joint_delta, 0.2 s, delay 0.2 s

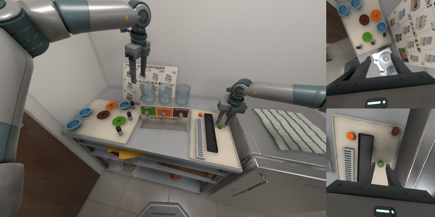R joints 98 54 -111 101 -88 75 -124, 599 -355 50, 0 0 -100, -16 -99 0, 41. L joints 118 22 -104 81 -73 97 -57, 672 151 316, 7 17 -98, 93 -38 0, 75. Torso joints 630. Base. Head 2 42. Camera 140 2 582, 74 3 -67, 4 -100 0

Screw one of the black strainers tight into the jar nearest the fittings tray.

L494531483507527494670491 B500500500
